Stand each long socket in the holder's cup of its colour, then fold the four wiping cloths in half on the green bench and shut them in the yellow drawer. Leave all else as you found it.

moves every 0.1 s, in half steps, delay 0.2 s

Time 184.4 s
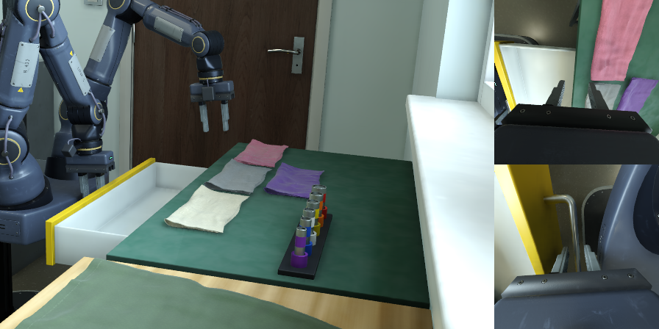C514 R412627632510599498403510522030e387504594 L485584673515599496597485479045e415505718

R500462500500500502500 L503498490
R500454500500500502500 L505500486
R498446500 L505500484502500502500
R498440500500500502500 L505502484502500502497
R506440496 L507502483500500502500
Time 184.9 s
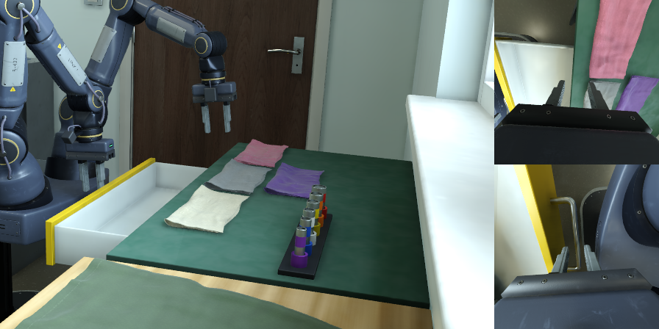C514 R411616632508600499403509522030e376503587 L487585670513599497597487479045e418505716

R518442495502500504500 L508502481500500502500
R535450491 L510500481502500504497
R547462486 L510500481
R558468483 L510502479500500502500
R564470481500502502503 L508502481500500502500
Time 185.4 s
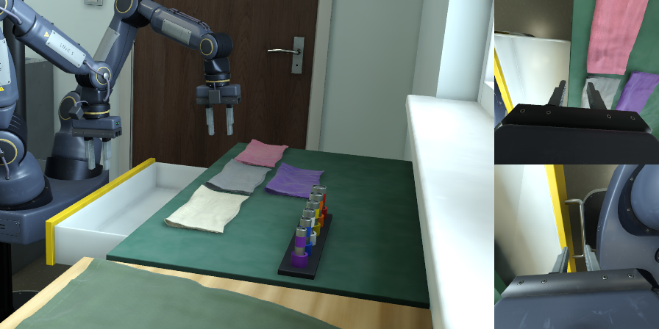C514 R418603630506600500403506522030e368503583 L489585665510599498597490479040e422507711

R566472481 L508500481500500504500
R566474481 L508500481502500504496
R564474483 L508502481
R566472481500500500500 L508502481500500502500
R564472481 L510502481500500502500
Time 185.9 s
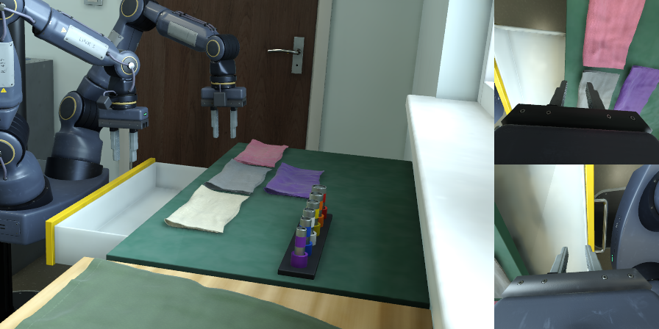C514 R436595625505600500403505523033e375503584 L492586659507600499597493479036e427509706

R566474483500500502500 L507504483502500504500
R566480483 L505506484
R566486481 L505508486500500502497
R568492481 L503510486500500502497
R570498481 L503512488
